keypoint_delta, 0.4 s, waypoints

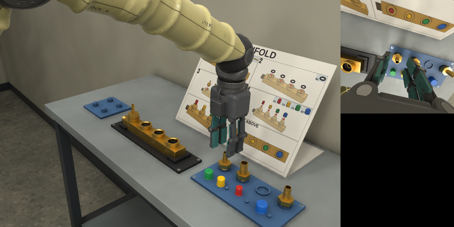R 140 451 738, 1 100 1, 62 0 -78, 42. Camera 537, 0 45 89, 100 0 0

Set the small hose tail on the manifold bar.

R498548500500499500502499501
